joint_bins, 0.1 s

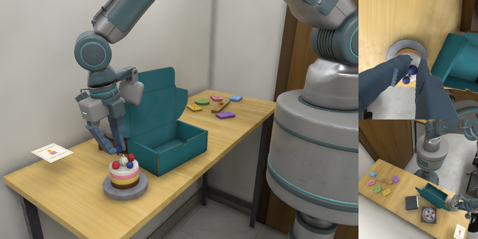R joints -61 50 87 -7 51 -123, 336 506 110, 2 -17 -98, 16 -97 17, 15. Torso joints 248. Camera -242 799 434, 70 -61 -37, -65 -76 1

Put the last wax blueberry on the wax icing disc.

128 129 127 128 128 128 29 128
